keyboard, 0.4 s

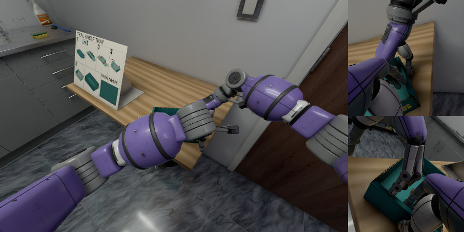R 116 444 388, 0 100 0, -100 0 -4, 9, tips 14 36 124, 21 61 125, 4 59 124, -13 58 121. L 98 409 293, 15 99 -2, -7 -1 -100, 82, tips 15 2 124, 21 -96 125, 4 -95 125, -12 -96 122. Base. Head 0 46. Camera 476, 0 72 70, 100 0 0

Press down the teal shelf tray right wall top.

R> r9 z10 thumb 1 -8 0 index 0 2 0 middle 0 2 1 ring 1 5 0 L> a1 r12 index 1 -1 0
